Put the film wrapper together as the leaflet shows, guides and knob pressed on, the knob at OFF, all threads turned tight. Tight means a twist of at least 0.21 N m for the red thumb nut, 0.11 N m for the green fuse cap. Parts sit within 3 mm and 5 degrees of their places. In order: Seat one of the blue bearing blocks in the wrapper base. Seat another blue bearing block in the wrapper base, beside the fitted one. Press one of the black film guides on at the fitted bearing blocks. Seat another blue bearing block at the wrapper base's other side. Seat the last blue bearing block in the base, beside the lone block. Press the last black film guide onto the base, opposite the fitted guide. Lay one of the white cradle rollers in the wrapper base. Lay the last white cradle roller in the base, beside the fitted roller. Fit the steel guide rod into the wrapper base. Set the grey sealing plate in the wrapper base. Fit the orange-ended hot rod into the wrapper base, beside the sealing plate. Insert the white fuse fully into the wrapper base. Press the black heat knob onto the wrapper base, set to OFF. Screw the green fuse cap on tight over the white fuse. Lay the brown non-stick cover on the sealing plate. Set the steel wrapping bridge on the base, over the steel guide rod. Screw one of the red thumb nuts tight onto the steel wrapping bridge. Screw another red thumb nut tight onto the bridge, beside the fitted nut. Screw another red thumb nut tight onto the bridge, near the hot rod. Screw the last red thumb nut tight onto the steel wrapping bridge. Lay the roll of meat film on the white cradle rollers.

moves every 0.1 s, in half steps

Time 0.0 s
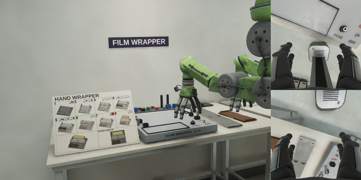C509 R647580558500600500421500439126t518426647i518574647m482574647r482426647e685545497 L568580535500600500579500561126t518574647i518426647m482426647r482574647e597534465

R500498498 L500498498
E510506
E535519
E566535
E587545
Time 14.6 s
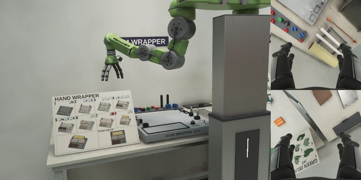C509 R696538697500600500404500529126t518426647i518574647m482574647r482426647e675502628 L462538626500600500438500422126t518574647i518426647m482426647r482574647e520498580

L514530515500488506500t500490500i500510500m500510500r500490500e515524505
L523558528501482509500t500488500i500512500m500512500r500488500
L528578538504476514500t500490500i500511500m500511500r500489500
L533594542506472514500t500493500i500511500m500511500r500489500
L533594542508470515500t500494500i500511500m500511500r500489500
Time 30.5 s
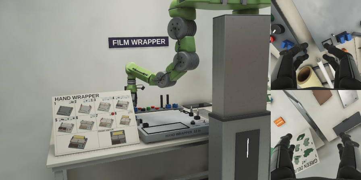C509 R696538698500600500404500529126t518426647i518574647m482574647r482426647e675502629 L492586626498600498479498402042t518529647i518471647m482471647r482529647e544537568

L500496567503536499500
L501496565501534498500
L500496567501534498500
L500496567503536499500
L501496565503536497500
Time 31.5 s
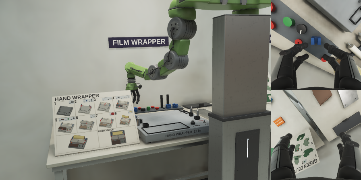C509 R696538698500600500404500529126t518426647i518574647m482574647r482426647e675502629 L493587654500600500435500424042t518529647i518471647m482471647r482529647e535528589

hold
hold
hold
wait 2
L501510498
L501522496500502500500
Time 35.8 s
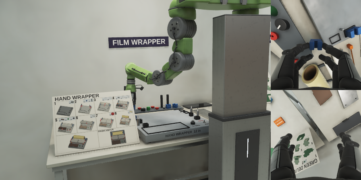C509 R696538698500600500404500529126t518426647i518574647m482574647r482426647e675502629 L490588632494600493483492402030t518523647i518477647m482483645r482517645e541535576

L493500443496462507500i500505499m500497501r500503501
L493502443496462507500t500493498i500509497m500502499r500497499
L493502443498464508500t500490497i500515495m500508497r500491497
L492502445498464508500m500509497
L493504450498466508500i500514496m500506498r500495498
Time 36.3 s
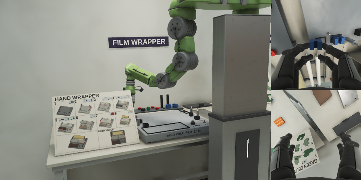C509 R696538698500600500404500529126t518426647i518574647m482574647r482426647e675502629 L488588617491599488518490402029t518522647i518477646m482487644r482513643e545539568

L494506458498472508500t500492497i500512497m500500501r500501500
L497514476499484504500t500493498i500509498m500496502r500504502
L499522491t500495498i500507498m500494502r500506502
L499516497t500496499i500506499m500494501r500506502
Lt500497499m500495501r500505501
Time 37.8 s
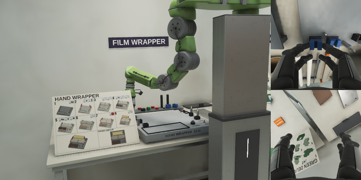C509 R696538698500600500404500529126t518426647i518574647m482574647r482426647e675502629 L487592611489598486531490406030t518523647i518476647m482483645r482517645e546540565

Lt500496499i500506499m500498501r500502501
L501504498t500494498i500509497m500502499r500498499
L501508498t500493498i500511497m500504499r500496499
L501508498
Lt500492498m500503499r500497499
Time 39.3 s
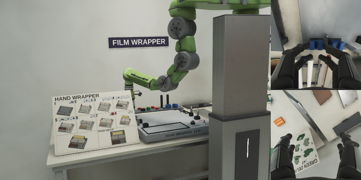C509 R696538698500600500404500529126t518426647i518574647m482574647r482426647e675502629 L487595611496600494531496405029t518523647i518477647m482485644r482515644e546542563

L496504492513500492500i500515496m500506498r500493498
L495504494508500496500t500490497i500513496m500502499r500498499
L499502496t500492498i500510497m500497501r500503501
Lt500494499i500508498m500494502r500506502
Lt500495499i500507498m500493502r500507502
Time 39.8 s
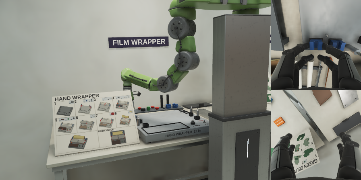C509 R697538698500600500404500529126t518426647i518574647m482574647r482426647e675502629 L486596611499600499531500405029t518522647i518477647m482487644r482513643e546542562

Lt500496499i500506499m500494502r500506502
Li500505499m500495502r500505502
Lt500495499i500506499m500498501r500502501
Lm500501500r500499500
Lt500498499i500502499
Lt500501500i500499500m500501499r500499499
Lt500502500i500499500m500499500r500501500
Lt500502500i500498500m500497500r500503500
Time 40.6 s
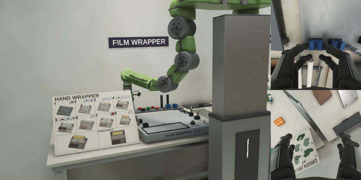C509 R696538698500600500404500529126t518426647i518574647m482574647r482426647e675502629 L486596611499600499531500405033t518524647i518475647m482482645r482518645e546542562

L499500497t500503500i500498500m500496500r500504500
Lt500504500i500496500m500495500r500505500
Lt500503500i500498500m500495501r500506501
Lt500501500m500495501r500505501
Lm500496501r500504501
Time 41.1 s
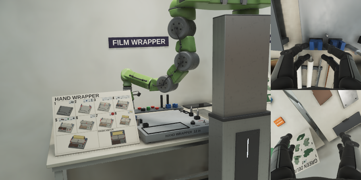C509 R696538698500600500404500529126t518426647i518574647m482574647r482426647e675502629 L486596611499600499531500405040t518528647i518472647m482475646r482525646e546542562

hold
Lr500502500
Lm500499500
Lr500501500
L501498498
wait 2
L499486497
L499472497
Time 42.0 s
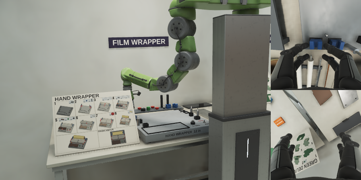C509 R696538698500600500404500529126t518426647i518574647m482574647r482426647e675502629 L486594611499600499531500405039t518528647i518472647m482473646r482527646e546542562

L501464498
L501464498
L500476500
hold
hold
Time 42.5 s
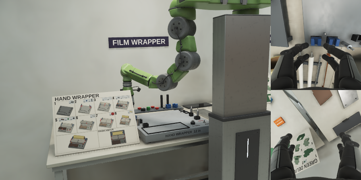C509 R697538698500600500404500529126t518426647i518574647m482574647r482426647e675502629 L486588611498600499531500405039t518528647i518472647m482473646r482527646e545540562

hold
L510492509501506498500t500494499i500506499m500505500r500496500
L524484524501512498500
L543476545500522500500
L558474562500530500500t500497499i500505499m500505499r500496499
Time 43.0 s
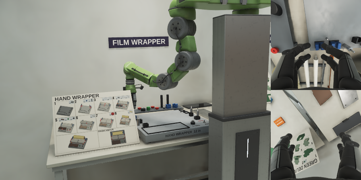C509 R696538698500600500404500529126t518426647i518574647m482574647r482426647e675502629 L491586616499600499522499402029t518522646i518477646m482477646r482524646e546539564

L567472573500534500500t500490497i500515495m500514495r500486496
L568472578501534498500t500498500i500503500m500503500r500497500
L568474576501534498500t500502501i500497501m500497501r500502501
L567472575503534499500
L567472573503536499500
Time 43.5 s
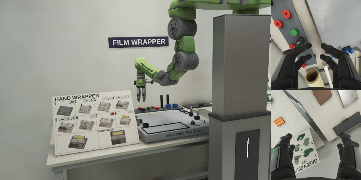C509 R696538698500600500404500529126t518426647i518574647m482574647r482426647e675502629 L511578639499600499487499401025t518521646i518480646m482480646r482521646e548535573

L567472573501536498500
L567472573501534498500
L567472575501534498500
L567472575501534498500
L567470575503534499500
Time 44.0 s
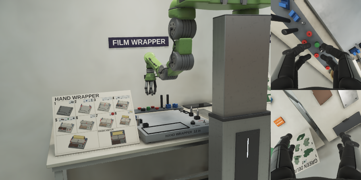C509 R697538698500600500404500529126t518426647i518574647m482574647r482426647e675502629 L529571660499600499456499410027t518522646i518479646m482479646r482522646e551528587

L567472573503534499500
L566474571503534499500
L557490564503532499500
L546510552503526499500
L528526530501514498500
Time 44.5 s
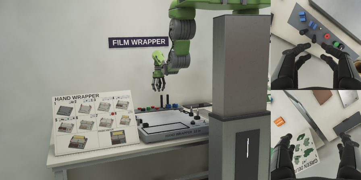C509 R697538698500600500404500529126t518426647i518574647m482574647r482426647e675502629 L544568676500600499434499424027t518522646i518479646m482479646r482522646e555522602

L508530507
L497522497503500499500
L495508494
hold
hold
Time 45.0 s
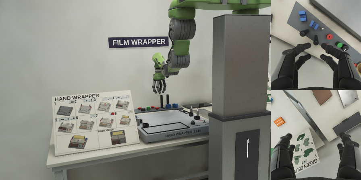C509 R697538698500600500404500529126t518426647i518574647m482574647r482426647e675502628 L545573678500600500433500426027t518522646i518479646m482479646r482522646e556523602

hold
hold
hold
hold
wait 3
L499498496
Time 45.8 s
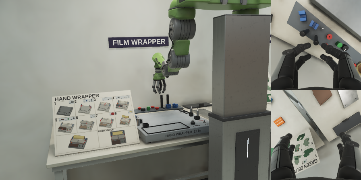C509 R697538698500600500404500529126t518426647i518574647m482574647r482426647e675502629 L545573678500600500433500426027t518522646i518479646m482479646r482522646e556523602

hold
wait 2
L497508497
L497520497
L499530496
L501532496
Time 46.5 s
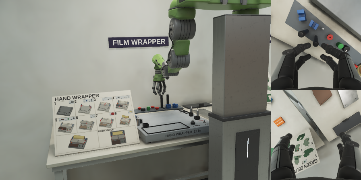C509 R697538698500600500404500529126t518426647i518574647m482574647r482426647e675502629 L545577677500600500433500426027t518522646i518479646m482479646r482522646e556525602

L499528496
L499520497
L499510497
hold
hold
Lt500498500i500502500m500502500r500498500
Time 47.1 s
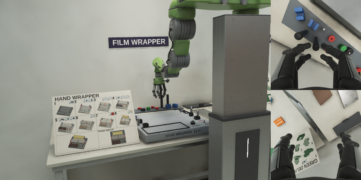C509 R697538698500600500404500529126t518426647i518574647m482574647r482426647e675502629 L545582677500600500433500426027t518522646i518479646m482479646r482522646e556527601

Lt500496500i500504500m500504500r500496500
Lt500496500
Lt500496500i500504500m500504500r500496500
Lt500496500i500504500m500504500r500496500
Lt500496500i500504500m500504500r500496500
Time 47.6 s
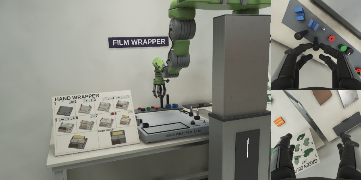C509 R697538698500600500404500529126t518426647i518574647m482574647r482426647e675502629 L545582677500600500433500426016t518516646i518483646m482484646r482516646e556527601

Lt500496500i500504500m500504500r500496500
Lt500501500i500499500m500504500r500496500
Lm500504501r500496501
Lm500504501r500496501
Lm500505500r500496500
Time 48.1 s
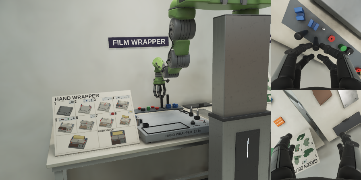C509 R697538698500600500404500529126t518426647i518574647m482574647r482426647e675502629 L545582677500600500433500426017t518516647i518483647m482489647r482511647e556527601

Lm500506500r500494500
Lm500506500r500494500
Lt500499499i500502499m500502499r500498499
Lt500484493i500522490m500521488r500480488
Lt500498500i500502500m500503499r500497499
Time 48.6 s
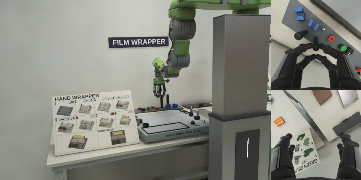C509 R697538698500600500404500529126t518426647i518574647m482574647r482426647e675502629 L545582677500600500433500426014t518515646i518485646m482494646r482506646e556527601

Lt500495498i500508497m500511495r500489495
Lt500481491i500528486m500529482r500471483
Lt500468480i500544469m500544463r500456464
Lt500466478i500546465m500546458r500454459
hold
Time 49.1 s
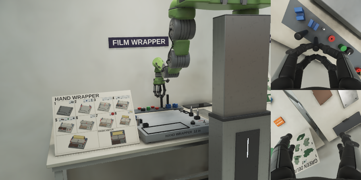C509 R697538698500600500404500529126t518426647i518574647m482574647r482426647e675502629 L545582677500600500433500426010t518513645i518486645m482496646r482504646e556527601

L499492497m500546459
L499482497
L499472497
L499468496
L499466496
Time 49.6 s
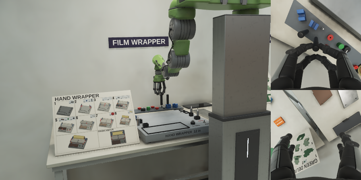C509 R697538698500600500404500529126t518426647i518574647m482574647r482426647e675502629 L545576677500600500433500426010t518513645i518486645m482496646r482505646e556525601

L499472497
L499482497
hold
hold
hold
L497486497
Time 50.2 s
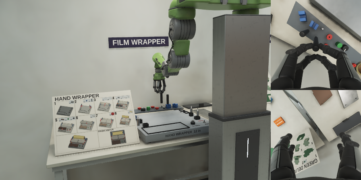C509 R697538698500600500404500529126t518426647i518574647m482574647r482426647e675502629 L545573677500600500433500426010t518513645i518486645m482496646r482505646e556524602

L497470497
L499450497
L499436496
L501426498
L499428497
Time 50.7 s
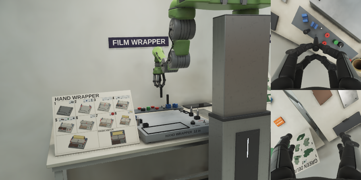C509 R697538698500600500404500529126t518426647i518574647m482574647r482426647e675502629 L545560677500600500433500426010t518513645i518486645m482496646r482505646e555518603

L499442497
L499458496
L499478497
hold
hold
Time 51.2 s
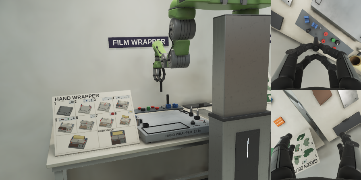C509 R697538698500600500404500529126t518426647i518574647m482574647r482426647e675502629 L545551678500600500433500426010t518513645i518486645m482496646r482505646e555512604

L499498496
hold
B499499500
B497492501
B493479501
B488467502
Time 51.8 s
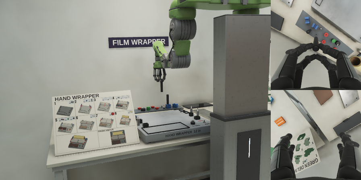C509 R698537698501600500404501529126t518426647i518574647m482574647r482426647e679502628 L547551677501600500433501426010t518513645i518486645m482496646r482505646e559512604

B486461502
B486462502
B490472502
B495487501
hold
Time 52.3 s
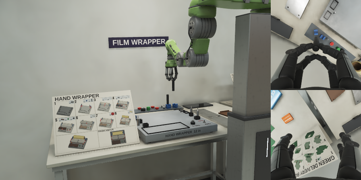C509 R720539697499600500404499529126t518426647i518574647m482574647r482426647e695502628 L568550676499600500434499425010t518513645i518486645m482496646r482505646e576512603

hold
hold
hold
hold
hold
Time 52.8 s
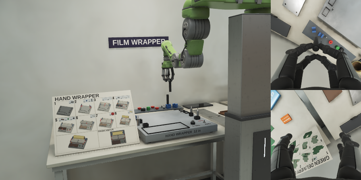C509 R714537698500600500404500529126t518426647i518574647m482574647r482426647e694502628 L563551676501600500434501425010t518513645i518486645m482496646r482505646e575512603

L509496497
hold
hold
hold
R497498497 L497498497
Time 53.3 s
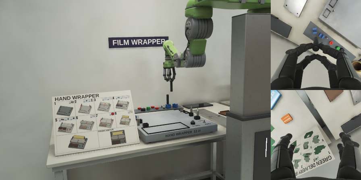C509 R715538698500600500404500529126t518426647i518574647m482574647r482426647e694502628 L564551676501600500434500425010t518513645i518486645m482496646r482505646e575512603

hold
hold
R504498495
hold
L492500491
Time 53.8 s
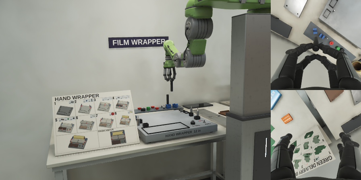C509 R717538697500600500404500529126t518426647i518574647m482574647r482426647e695502628 L565551676500600500434500425010t518513645i518486645m482496646r482505646e575512603

L478500478
L460504462
L441512441
L428520424
L421524418
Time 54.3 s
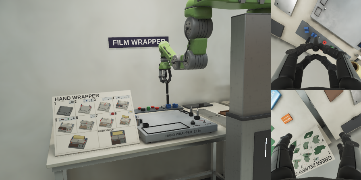C509 R716538698500600500404500529126t518426647i518574647m482574647r482426647e695502628 L553553665501600500434501425010t518513645i518486645m482496646r482505646e571516593

L419524419500500500500
L418526421
L418526421
L419526419499500502500
L421524420
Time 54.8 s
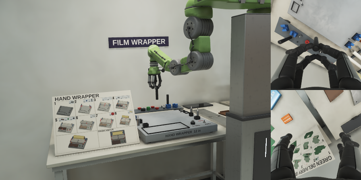C509 R716538697500600500404500529126t518426647i518574647m482574647r482426647e695502628 L532560644501600501434501425010t518513645i518486645m482496646r482505646e566522578

L421524420
L421524420
L421526420
R499498497 L420526422
L420524422500502500500
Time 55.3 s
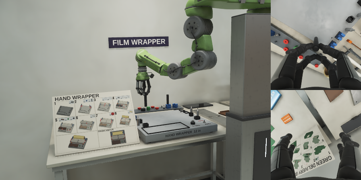C509 R716538697500600500404500529126t518426647i518574647m482574647r482426647e695502628 L511567623501600501434501425010t518513645i518486645m482496646r482505646e561526569

L423522425
L437522435499500502500
L456522454
L478522476
L494520492
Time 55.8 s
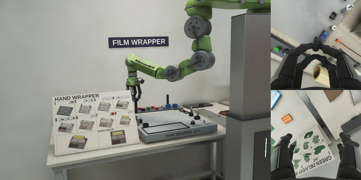C509 R716538697500600500404500529126t518426647i518574647m482574647r482426647e695502628 L496573610501600501433501426010t518513645i518486645m482496646r482505646e557528565

Le510470495
L503502499
Le508466494
L501500498502500501500
hold
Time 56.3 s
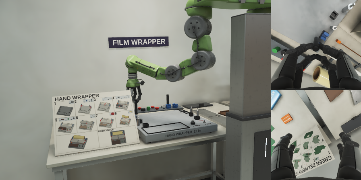C509 R716538697500600500404500529126t518426647i518574647m482574647r482426647e695502628 L496575609500600501433501426010t518513645i518486645m482496646r482505646e558528564

L501498498
hold
hold
Le500470500
Le500470500
hold
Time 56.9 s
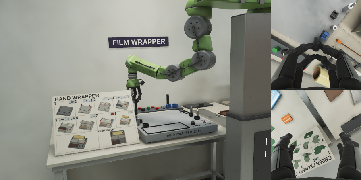C509 R716538697500600500404500529126t518426647i518574647m482574647r482426647e695502628 L496575610500600502433501426010t518513645i518486645m482496646r482505646e558528564

hold
L501500498
L501502498
L499504497
L499504497
L501504498
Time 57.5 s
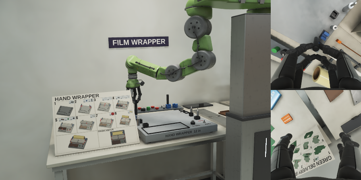C509 R716538697500600500404500529126t518426647i518574647m482574647r482426647e695502628 L496576609500600502433501426010t518513645i518486645m482496646r482505646e558528564

L501504498
L501506498
L501504498t500468480i500546464
L501502498
hold
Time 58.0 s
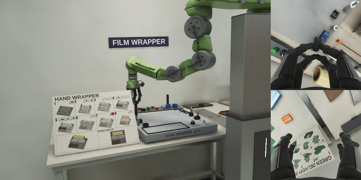C509 R716538697500600500404500529126t518426647i518574647m482574647r482426647e695502628 L496577609500600502433501426010t518513645i518486645m482496646r482505646e558529564

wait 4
L503500499
L504500499
hold
Le499476502
Le499476502
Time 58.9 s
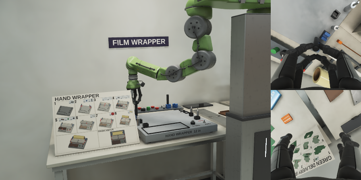C509 R716538697500600500404500529126t518426647i518574647m482574647r482426647e695502628 L497577610500600502433501426010t518513645i518486645m482496646r482505646e558528564

hold
Le497484501
L501500498
L501510498
L501520498
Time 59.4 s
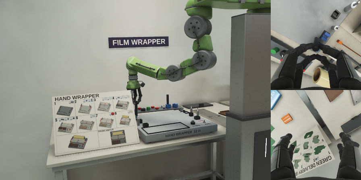C509 R716538697500600500404500529126t518426647i518574647m482574647r482426647e695502628 L497578610500600502433501426010t518513645i518486645m482496646r482505646e559528564

L501522498
L501520498
L501518498
L503522497
L503530497
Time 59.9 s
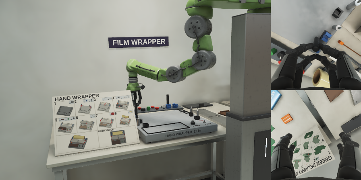C509 R716538697500600500404500529126t518426647i518574647m482574647r482426647e694502628 L496582610499600502433501426010t518512644i518486645m482496646r482505646e558530564

L503534497t500468479i500545466
L503534497
hold
L503532497
hold
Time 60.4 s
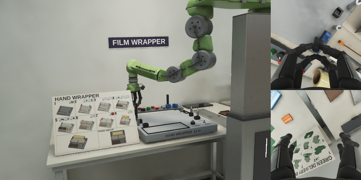C509 R716538697500600500404500529126t518426647i518574647m482574647r482426647e694502628 L496582610499600502433501426010t518512643i518487644m482496646r482505646e558530564

hold
L503520497
L503510497
L503504497
L503498497
L503496497
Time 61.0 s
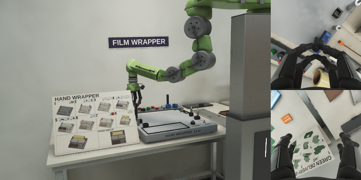C509 R716538698500600500404500529126t518426647i518574647m482574647r482426647e695502628 L496582610500600501433501426010t518513644i518487644m482496646r482505646e558529564

L503494497
hold
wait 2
Lt500482492i500526487m500527483r500473483
Lt500501500i500501500m500501500r500499500
Li500499500m500499500r500501500
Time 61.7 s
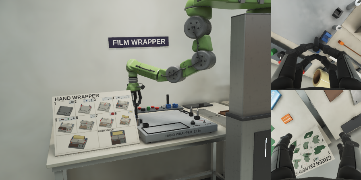C509 R716538697500600500404500529126t518426647i518574647m482574647r482426647e695502628 L496581610500600502433501426012t518514645i518486645m482495646r482505646e559530563

Lt500501500i500499500m500499500r500501500
Lt500501499i500499499m500499499r500501499
Lt500501499i500498499m500499499r500502499
L501498498t500506501i500494501m500492500r500508500
Lt500508501i500495501m500487500r500512500
